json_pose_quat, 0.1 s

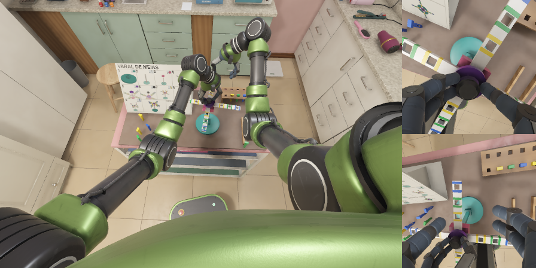R 675 -254 337, 9 13 -99, -29 -95 -15, 65, tips 0 -42 145, 12 41 147, -12 41 147. L 595 -169 261, -1 1 -100, 4 -100 -1, 29, tips 0 24 145, 12 -21 146, -12 -24 147. Base. Camera 97 -16 934, 43 -9 -90, -22 -98 0
{"right": {"position": [0.675, -0.254, 0.337], "rotation": [0.069, -0.986, 0.149, -0.034], "gripper": 0.065, "thumb": [0.000, -0.042, 0.145], "index": [0.012, 0.041, 0.147], "middle": [-0.012, 0.041, 0.147]}, "left": {"position": [0.595, -0.169, 0.261], "rotation": [0.004, -1.000, -0.019, 0.003], "gripper": 0.029, "thumb": [0.000, 0.024, 0.145], "index": [0.012, -0.021, 0.146], "middle": [-0.012, -0.024, 0.147]}, "base": [0.000, 0.000, 0.000]}

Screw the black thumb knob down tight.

{"right": {"position": [0.675, -0.254, 0.338], "gripper": 0.066}, "left": {"position": [0.595, -0.168, 0.261], "rotation": [0.002, -0.973, -0.230, 0.000], "gripper": 0.034, "thumb": [0.000, 0.026, 0.145], "index": [0.012, -0.025, 0.146], "middle": [-0.012, -0.026, 0.147]}}
